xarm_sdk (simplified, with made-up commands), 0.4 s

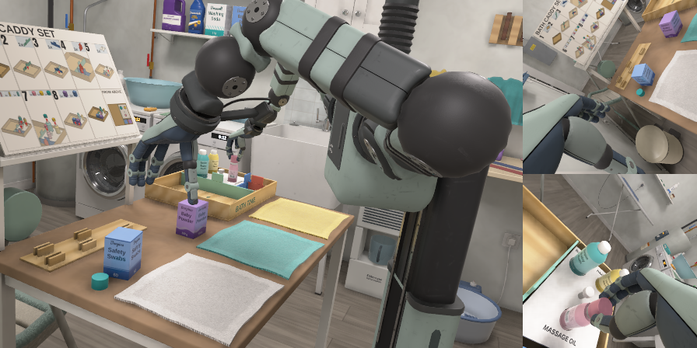R 340 -649 129, 2 -4 -100, 79 -61 4, 17, tips 12 23 104, 19 53 106, 4 53 105, -8 36 46. L 409 275 285, 0 0 -100, -76 64 0, 81, tips 13 10 103, 18 -89 104, 3 -89 105, -11 -90 102. Base. Camera 309 889 480, -4 -97 -25, -99 1 12
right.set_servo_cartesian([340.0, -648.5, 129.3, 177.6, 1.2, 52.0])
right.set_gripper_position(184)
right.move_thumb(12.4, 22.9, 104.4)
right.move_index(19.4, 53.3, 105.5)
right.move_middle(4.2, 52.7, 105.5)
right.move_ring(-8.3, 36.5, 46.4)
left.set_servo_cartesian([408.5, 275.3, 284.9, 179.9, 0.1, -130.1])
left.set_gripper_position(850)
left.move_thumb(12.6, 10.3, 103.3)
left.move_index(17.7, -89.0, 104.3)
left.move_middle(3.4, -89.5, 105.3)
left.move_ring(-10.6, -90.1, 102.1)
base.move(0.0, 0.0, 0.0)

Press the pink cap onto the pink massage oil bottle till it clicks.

right.set_servo_cartesian([340.7, -648.3, 123.9, 177.6, 1.2, 52.0])
right.set_gripper_position(27)
right.move_thumb(15.9, 50.5, 93.2)
right.move_index(17.6, 37.4, 99.5)
right.move_middle(4.3, 38.9, 99.2)
right.move_ring(-8.3, 36.1, 46.9)
left.set_servo_cartesian([408.4, 275.1, 285.0, 179.9, 0.0, -130.1])
base.move(0.0, -0.1, 0.0)
